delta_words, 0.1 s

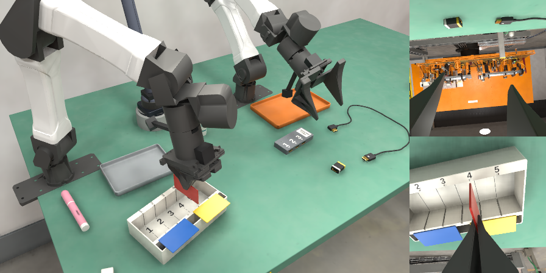R -35 516 499, 20 97 -17, 68 -1 73, 1. L 313 485 735, 52 44 -73, 85 -27 45, 75. Camera 598, 1 62 79, 100 -1 0

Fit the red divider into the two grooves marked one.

R left 7 up 10 near 8 tipaway 0 close 1 L right 0
